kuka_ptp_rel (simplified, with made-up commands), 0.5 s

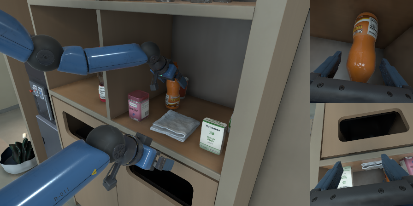R joints 1 -30 124 1 -46 -1, 414 -222 36, 74 -1 -67, 1 100 0, 94. L joints -27 45 46 -22 -49 32, 776 -72 118, 73 -5 -69, 7 100 0, 94. Torso joints 769. Camera 28 -485 445, 74 50 -45, 57 -82 1

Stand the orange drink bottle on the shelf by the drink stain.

R: PTP_REL {A1 0.03, A2 0.05, A3 -0.05, A4 0.03, A5 -0.02, A6 -0.04}
L: PTP_REL {A1 0.05, A2 0.57, A3 -1.20, A4 -0.17, A5 0.61, A6 0.24}
L: GRIP(54.0)
